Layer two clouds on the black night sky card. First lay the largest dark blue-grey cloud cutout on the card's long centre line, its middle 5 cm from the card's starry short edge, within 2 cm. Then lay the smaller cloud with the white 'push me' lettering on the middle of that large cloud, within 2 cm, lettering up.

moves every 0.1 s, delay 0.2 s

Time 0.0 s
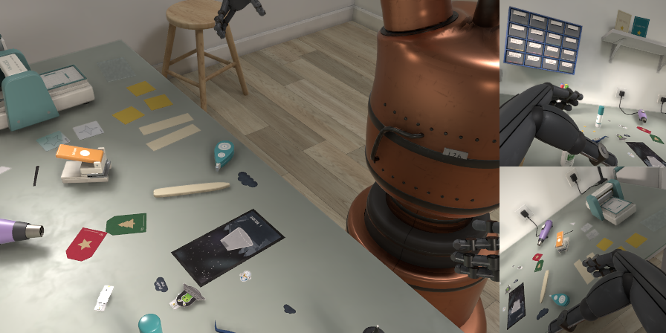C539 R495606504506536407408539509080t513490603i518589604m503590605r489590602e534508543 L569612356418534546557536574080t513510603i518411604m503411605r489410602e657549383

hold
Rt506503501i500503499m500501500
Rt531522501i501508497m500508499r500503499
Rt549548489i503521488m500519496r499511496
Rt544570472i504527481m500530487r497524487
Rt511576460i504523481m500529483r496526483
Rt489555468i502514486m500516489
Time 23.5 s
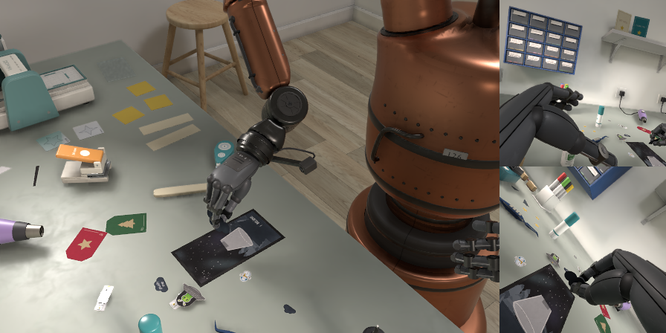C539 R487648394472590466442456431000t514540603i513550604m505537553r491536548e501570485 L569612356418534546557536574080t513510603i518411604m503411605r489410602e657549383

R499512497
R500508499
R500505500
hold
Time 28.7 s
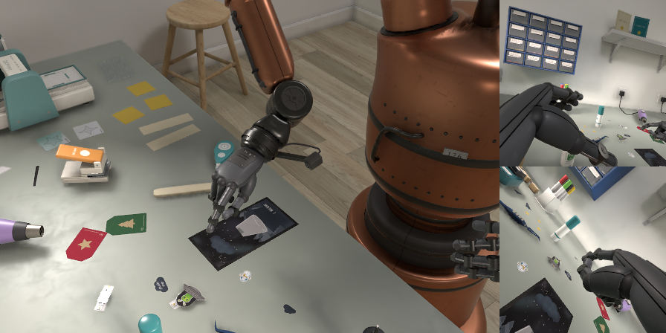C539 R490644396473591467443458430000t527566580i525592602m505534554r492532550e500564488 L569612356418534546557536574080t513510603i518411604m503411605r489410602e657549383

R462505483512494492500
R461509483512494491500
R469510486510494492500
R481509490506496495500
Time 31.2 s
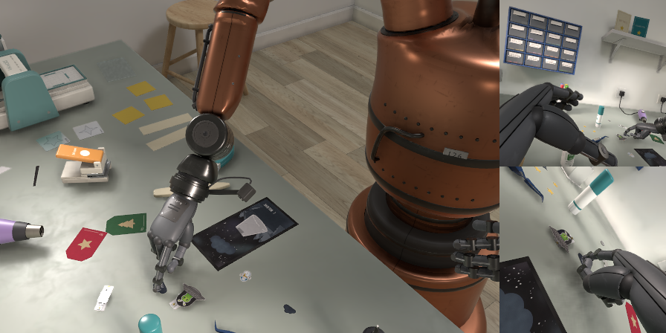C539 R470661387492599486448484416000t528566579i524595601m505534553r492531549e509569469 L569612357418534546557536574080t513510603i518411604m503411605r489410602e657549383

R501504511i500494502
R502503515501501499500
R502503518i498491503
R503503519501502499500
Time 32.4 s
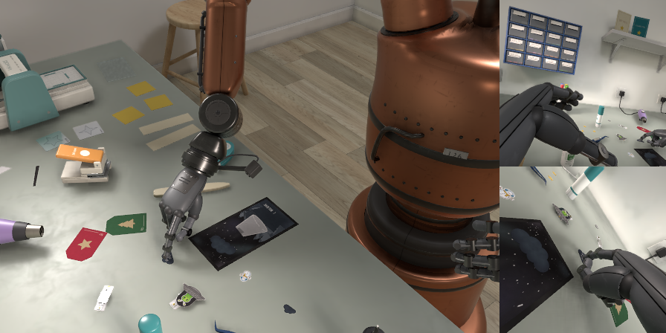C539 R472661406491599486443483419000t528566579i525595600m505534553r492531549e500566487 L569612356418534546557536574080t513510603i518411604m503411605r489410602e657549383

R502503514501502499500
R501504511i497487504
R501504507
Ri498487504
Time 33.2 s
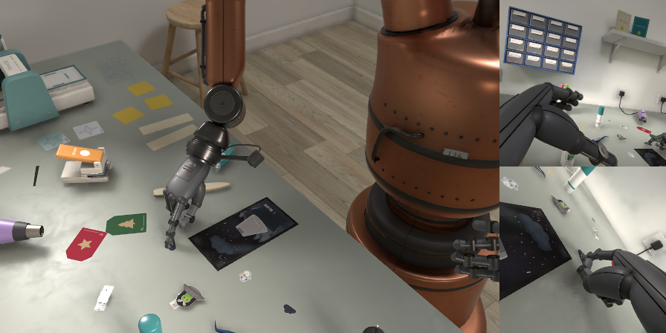C539 R473661410491599486441483421000t528566579i524593602m505534553r492531549e499565492 L569612356418534546557536574080t513510603i518411604m503411605r489410602e657549383

R502504510502501499500
R504504514
R506504517502501499500
R508504519
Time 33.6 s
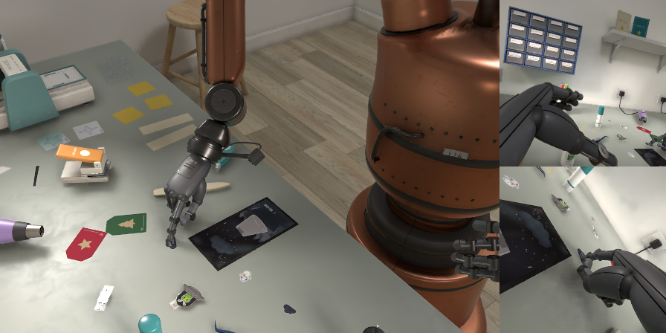C539 R474660414490599486441483421000t528566579i524592602m505534553r492531549e498564494 L569612356418534546557536574080t513510603i518411604m503411605r489410602e657549383

R510504520502501499500
R511504520
R512504518
R514504517i499488503
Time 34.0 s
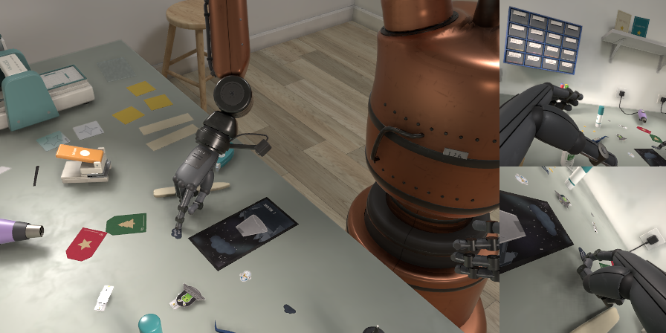C539 R477660421490599487440483422000t528566579i523592602m505534553r492531549e497563500 L569612356418534546557536574080t513510603i518411604m503411605r489410602e657549383

R515504516
R516504515501499499500
R517504514i500489503
R518503513502500499500
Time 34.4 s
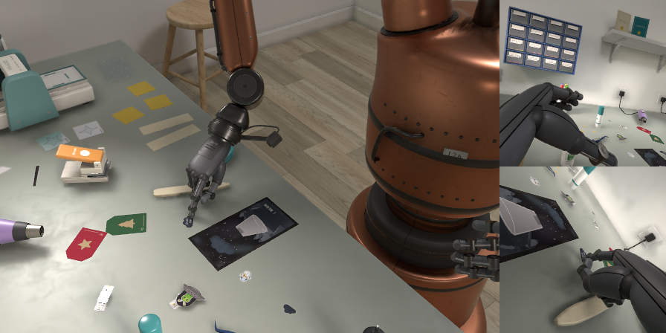C539 R482660426490599486440483422000t528566579i523591602m505534553r492531549e497562506 L569612356418534546557536574080t513510603i518411604m503411605r489410602e657549383

R518503511502501499500
R518503510
R515503508502501498500i501491502
R511503506
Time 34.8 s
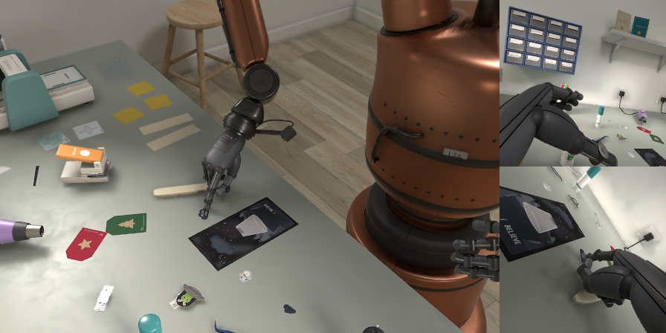C539 R490660431489599487439483422000t528566579i523590603m505534553r492531549e497562508 L569612356418534546557536574080t513510603i518411604m503411605r489410602e657549383

R508504504i501492502
R505504503501500499500
hold
Ri501492502
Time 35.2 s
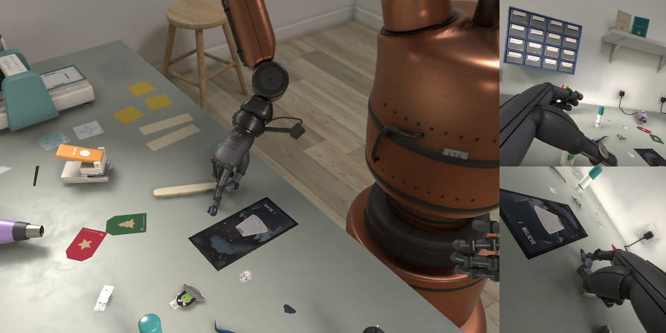C539 R492660432490599487438483423000t528566579i524591602m505534553r492531549e497562509 L569612356418534546557536574080t513510603i518411604m503411605r489410602e657549383

hold
R500500500500500500500
R500500500501500499500
R500500499502499499500i500495502
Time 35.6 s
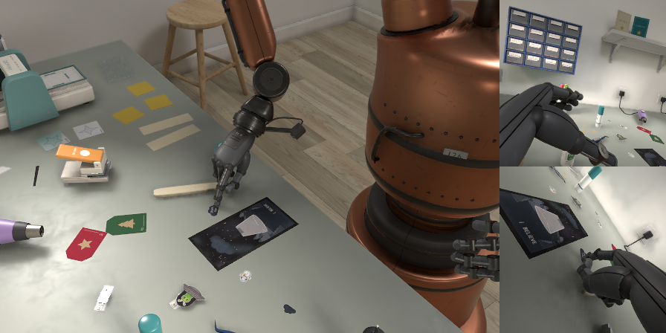C539 R492660432489598486438482424000t528566579i525589603m505534553r492531549e497562509 L569612356418534546557536574080t513510603i518411604m503411605r489410602e657549383

R500499498502499499500
R499495497i499497501
R498488497i499497501
R498481498i500502500
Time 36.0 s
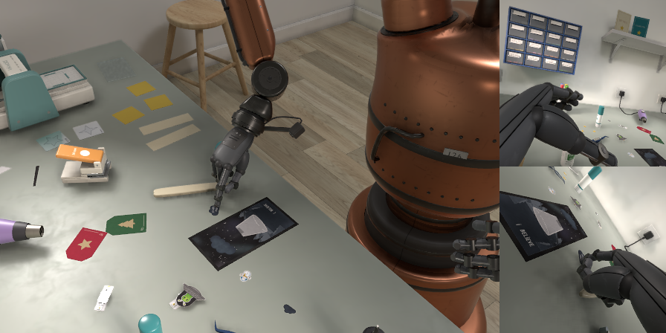C539 R491659431490599487438484423000t528566579i524586604m505534553r492531549e497560507 L569612356418534546557536574080t513510603i518411604m503411605r489410602e657549383

R500476499i500506498
R501480499i500506498
R500491500
Ri500502499
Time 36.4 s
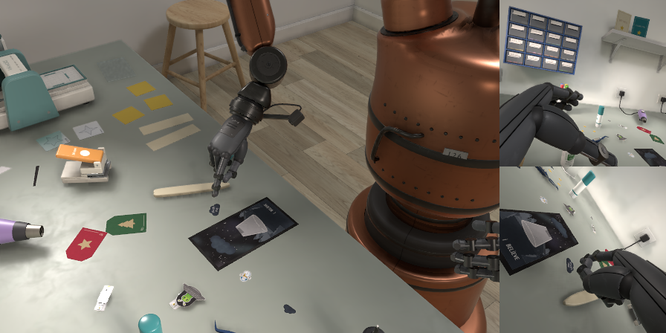C539 R491650430491599488438484423000t528566579i524591603m505534553r492531549e498551507 L569612356418534546557536574080t513510603i518411604m503411605r489410602e657549383

hold
hold
R499503498
R498508497500499500500
R497515497500498501500
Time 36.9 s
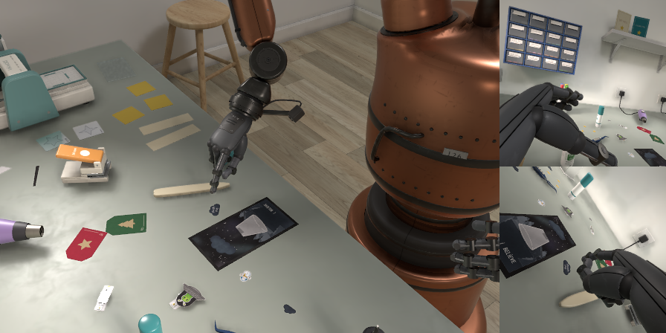C539 R491650430491599488438485423000t528566579i524592602m505534553r492531549e498551507 L569612356418534546557536574080t513510603i518411604m503411605r489410602e657549383

R497520498500498501500e496522500
R499518499e497520500
R500513500e498514501
R500509500
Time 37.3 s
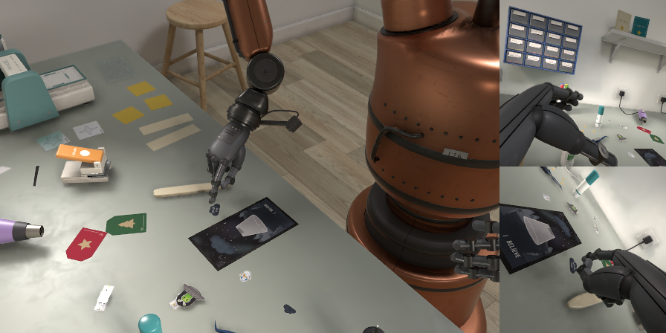C539 R489658429490599488440484421000t528566579i524592602m505534553r492531549e497559506 L568612356418534546557536574080t513510603i518411604m503411605r489410602e657549383

R500506500
R500504500
hold
hold
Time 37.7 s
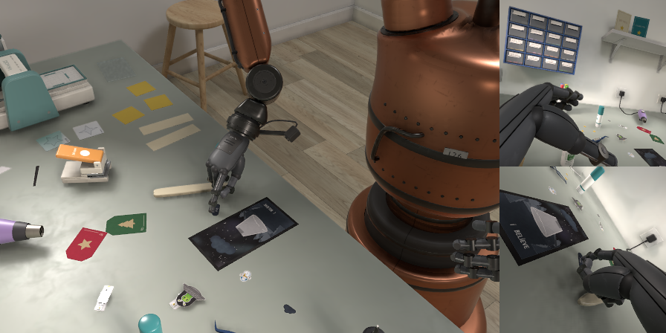C539 R489660429490599487440484421000t528566579i524593601m505534553r492531549e497562506 L569612357418534546557536574080t513510603i518411604m503411605r489410602e657549383

hold
R501502500i500498501
R503502502
R505503504
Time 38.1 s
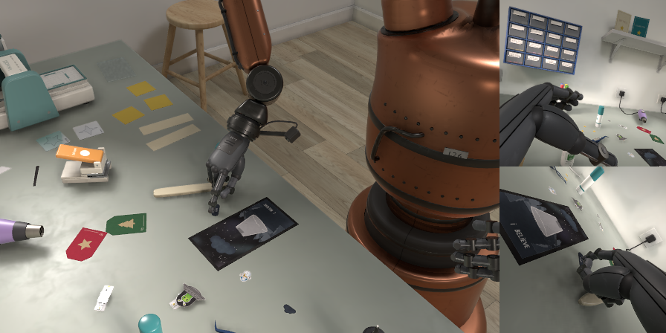C539 R489661429490599487440483421000t528566579i524594601m505534553r492531549e497562507 L569612357418534546557536574080t513510603i518411604m503411605r489410602e657549383

R509502507501501499500i500496502
R513502510501502499500
R516502512501502499500i501494503
R517502513501502499500i501492503
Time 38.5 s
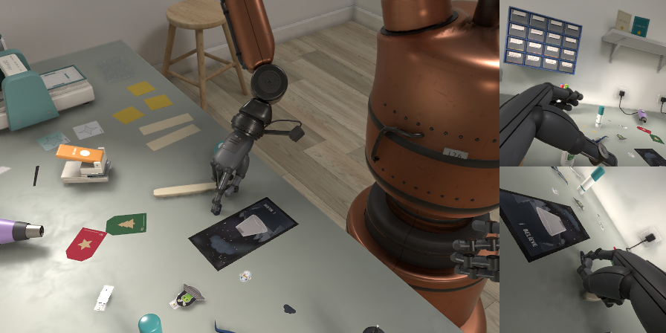C539 R493661431490599487439483422000t528566579i524597600m505534553r492531549e497562508 L569612356418534546557536574080t513510603i518411604m503411605r489410602e657549383

R517502514501502499500
R518502514501502499500i500490504
R518502514501503499500
R518503514i499490504
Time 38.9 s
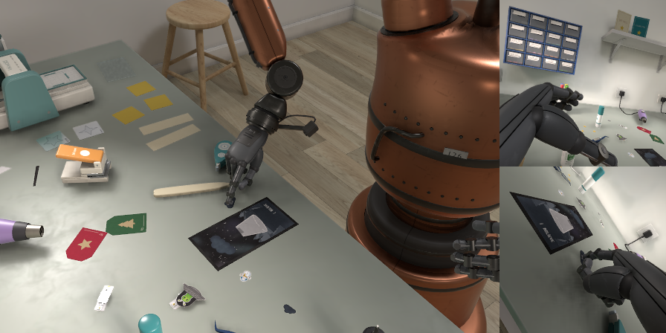C539 R500661437489599487436483425000t528566579i525596601m505534553r492531549e497563510 L569612356418534546557536574080t513510603i518411604m503411605r489410602e657549383

R518503514501502499500
R518502514502502499500i499489503
R519502514502502499500i499488503
R519503513
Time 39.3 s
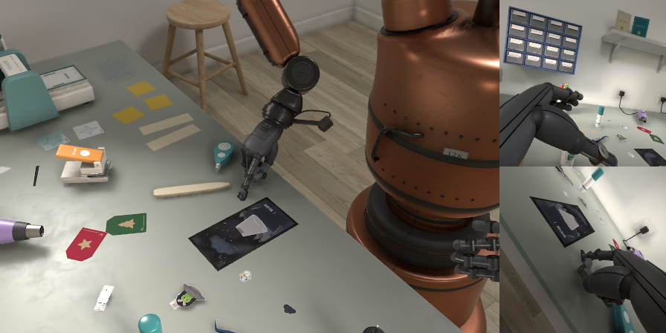C539 R507661442489599488434483427000t528566579i525595601m505534553r492531549e496564511 L569612356418534546557536574080t513510603i518411604m503411605r489410602e657549383

R519503512
R518503511
R515503508501501499500i500490503
R510503506
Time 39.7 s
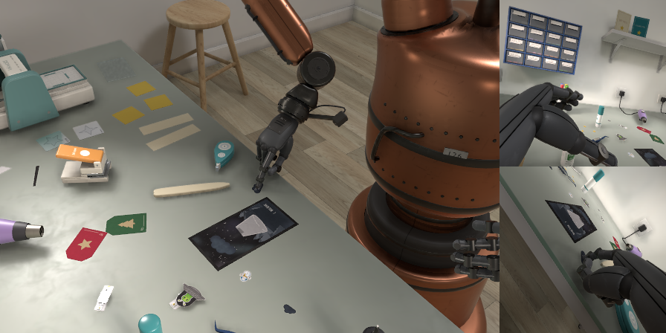C539 R514661446488599488433483428000t528566579i524594601m505534553r492531549e496567512 L569612357418534546557536574080t513510603i518411604m503411605r489410602e657549383

R506502504i500489504
hold
Ri499489504
hold
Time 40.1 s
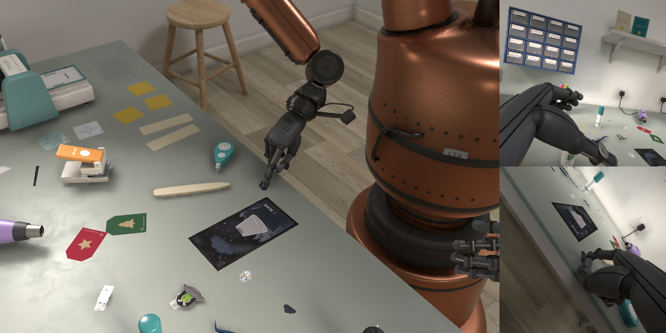C539 R516661447488598487432483428000t528566579i524592602m505534553r492531549e496568512 L569612356418534546557536574080t513510603i518411604m503411605r489410602e657549383

hold
hold
hold
hold
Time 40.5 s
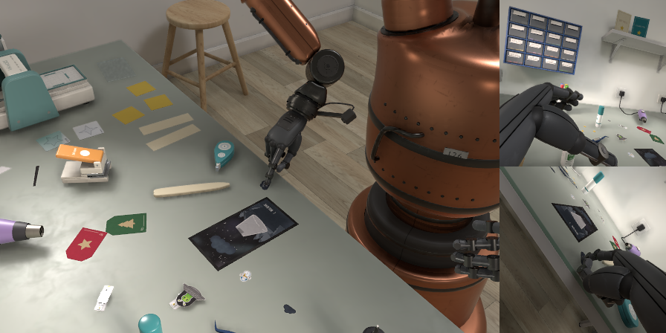C539 R516660447488598487433482428000t528566579i524591602m505534553r492531549e496568512 L569612357418534546557536574080t513510603i518411604m503411605r489410602e657549383

R503504503
R505504504
R506503505i499491502
R505503505
R505503504
